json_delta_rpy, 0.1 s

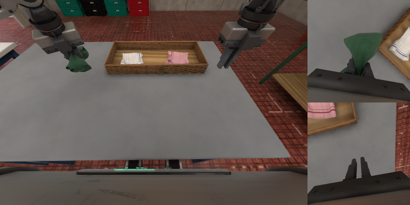R 433 -253 943, 1 0 -100, 1 -100 0, 13. L 471 295 926, 16 5 -99, 48 -87 4, 18. Base. Head 0 56. Camera 111 0 1173, 56 0 -83, 0 -100 0

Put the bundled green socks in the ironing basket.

{"left": {"position": {"x": 11.4, "y": -22.1, "z": -0.2}, "rotation": {"roll": 0.8, "pitch": -0.6, "yaw": -2.6}, "grip": 0.15}}
